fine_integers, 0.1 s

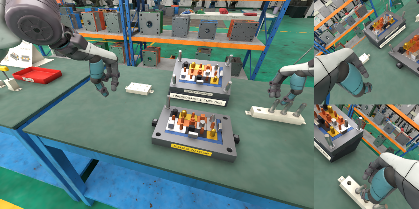R 845 -303 103, 0 -1 -100, 96 26 0, 29, tips 21 33 153, 33 82 154, 9 83 155. L 613 299 170, 0 0 -100, -99 16 0, 6, tips 21 -39 153, 23 -78 155, 9 -54 92. Base. Camera 260 25 424, 76 23 -61, 29 -96 0
84500,-30344,10275,19033,24968,-99,2921,2119,3314,15303,3327,8247,15439,925,8302,15469,61340,29907,17035,20338,-23938,-28,624,2122,-3923,15304,2333,-7761,15531,883,-5412,9244,0,0,0

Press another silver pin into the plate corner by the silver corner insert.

84501,-30343,8475,19039,24963,-91,2918,2122,3280,15282,3325,8260,15440,924,8322,15477,61344,29902,17033,20338,-23938,-29,577,2111,-3844,15302,2311,-7677,15529,801,-5424,9287,15,-2,0
